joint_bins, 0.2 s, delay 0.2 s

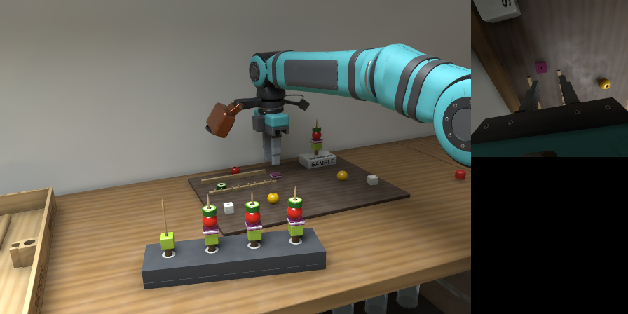R joints -25 24 69 0 87 -83, 818 355 73, -1 0 -100, -95 -30 1, 39. Base. Camera -182 476 419, 95 -3 -32, -4 -100 -5

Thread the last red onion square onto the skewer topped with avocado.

129 128 129 128 126 129 90 128 128 128
